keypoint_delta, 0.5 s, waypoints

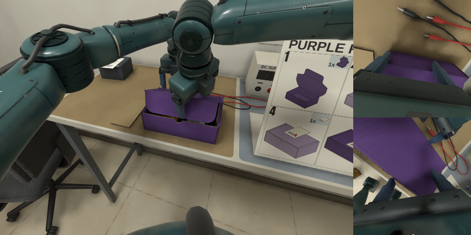R 48 251 350, 10 93 35, 72 -31 63, 91. L 10 302 491, 2 100 1, 96 -1 -28, 104. Base. Head 7 41. Camera 366, 0 66 75, 100 0 0

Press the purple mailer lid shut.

R509517528489495463487528465 L501501499503500496495500500 B500500500
